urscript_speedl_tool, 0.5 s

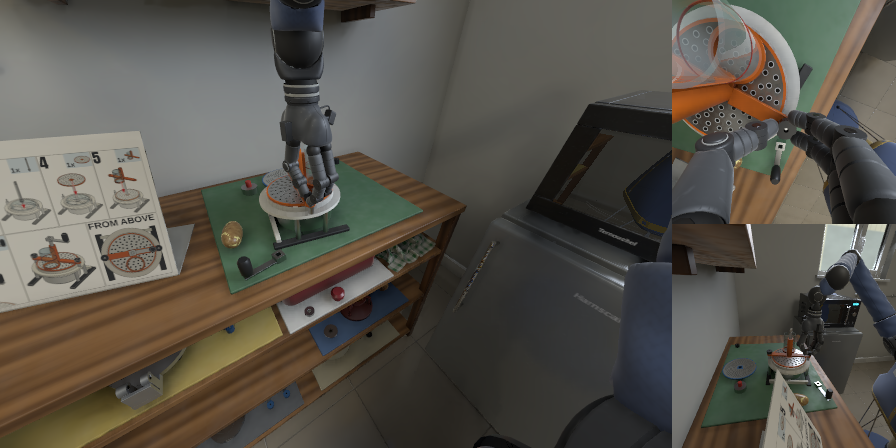R -60 245 439, -1 100 0, 75 1 -66, 13, tips 0 -19 176, 15 14 177, -15 20 178. Base. Camera 387, 0 61 79, 100 0 0

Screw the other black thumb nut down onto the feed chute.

speedl(in_tool([0.004, 0.004, 0.000, -0.01, 0.00, 1.79]), a=5)
rq_move(255)
set_thumb([0.000, 0.000, 0.000])
set_index([0.000, 0.000, 0.000])
set_middle([0.000, 0.000, 0.000])
set_base([0.000, 0.000, 0.000])
